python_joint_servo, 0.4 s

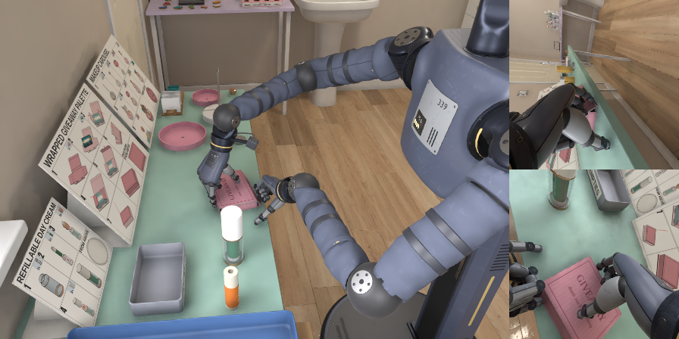R joints 56 43 -67 88 66 -69 1, 547 -212 33, -25 -20 -95, 72 61 -32, 58, tips 15 -5 125, 16 92 127, 6 44 75, -10 40 66, -21 39 59. L joints 45 11 -83 96 24 -43 -24, 452 -159 12, 61 -13 -78, 19 98 -1, 59, tips 14 5 124, 15 -94 126, 6 -44 74, -10 -40 66, -21 -39 60. Torso joints 669. Base. Camera 560 718 778, -9 -81 -58, -99 11 0
right.servo_j([0.972, 0.750, -1.169, 1.540, 1.147, -1.207, 0.009])
right.gripper.move(0.058)
right.move_thumb(0.015, -0.005, 0.125)
right.move_index(0.016, 0.092, 0.127)
right.move_middle(0.006, 0.044, 0.075)
right.move_ring(-0.010, 0.040, 0.066)
right.move_little(-0.021, 0.039, 0.059)
left.servo_j([0.791, 0.200, -1.448, 1.672, 0.423, -0.750, -0.414])
left.gripper.move(0.059)
left.move_thumb(0.014, 0.005, 0.124)
left.move_index(0.015, -0.094, 0.126)
left.move_middle(0.006, -0.044, 0.074)
left.move_ring(-0.010, -0.040, 0.066)
left.move_little(-0.021, -0.039, 0.060)
torso.move(0.669)
base.move(0.000, 0.000, 0.000)

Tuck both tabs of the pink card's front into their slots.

right.servo_j([0.960, 0.769, -1.169, 1.571, 1.145, -1.208, 0.018])
right.move_index(0.016, 0.093, 0.126)
right.move_ring(-0.010, 0.040, 0.067)
left.servo_j([0.793, 0.211, -1.454, 1.673, 0.343, -0.743, -0.397])
left.gripper.move(0.055)
left.move_thumb(0.016, 0.004, 0.124)
left.move_index(0.018, -0.089, 0.128)
